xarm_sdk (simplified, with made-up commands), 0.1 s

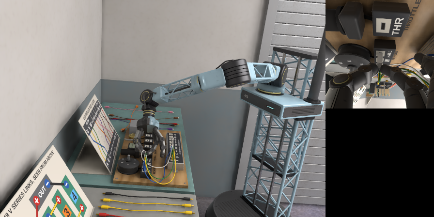R 853 88 912, 25 58 -78, -92 39 0, 3, tips 0 -16 176, 30 81 178, 0 10 177, -30 81 178. Base. Camera 1379 1370 1612, -40 -86 -32, -91 40 8
arm.set_servo_cartesian([852.5, 87.6, 911.8, -179.9, 39.2, -112.9])
arm.set_gripper_position(15)
arm.move_thumb(0.0, -15.6, 175.9)
arm.move_index(30.3, 80.7, 177.9)
arm.move_middle(0.0, 10.3, 176.8)
arm.move_ring(-30.3, 80.6, 177.9)
base.move(0.0, 0.0, 0.0)

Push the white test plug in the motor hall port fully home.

arm.set_servo_cartesian([852.2, 86.9, 913.8, -179.8, 39.2, -112.8])
arm.set_gripper_position(17)
arm.move_thumb(0.0, -24.1, 176.4)
arm.move_index(30.3, 80.8, 177.9)
arm.move_middle(0.0, 2.6, 173.5)
arm.move_ring(-30.3, 81.5, 178.1)
